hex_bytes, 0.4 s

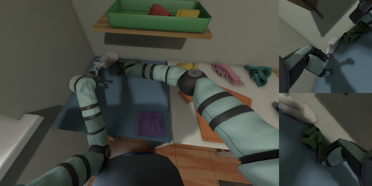R -46 482 505, -3 97 23, 5 -23 97, 13, tips 13 27 104, 18 53 105, 3 53 105. L -236 426 389, -6 93 37, 17 37 -91, 35, tips 13 -16 105, 18 -63 105, 3 -63 105. Base. Head -3 41. Camera 1238, 1 83 55, 100 -1 0

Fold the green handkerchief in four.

7F37E08007F17F180BA737FA7D08038008187FF8008127FF800800800800800800916800800800800800800800800800800800800800800
